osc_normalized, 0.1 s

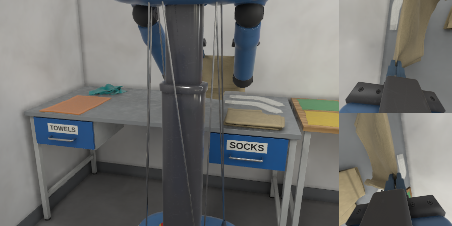R 632 -149 1100, 59 17 -79, 80 0 60, 9. L 632 60 1098, 59 -17 -79, -80 0 -60, 5. Base. Camera -1238 -255 1319, 92 26 -30, 27 -96 0

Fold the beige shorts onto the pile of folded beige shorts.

[0.000, 0.000, 0.000, 0.000, 0.000, 0.000, 0.88, 0.000, 0.000, 0.000, 0.000, 0.000, 0.000, 1.00, -0.040, -0.148, 0.000]
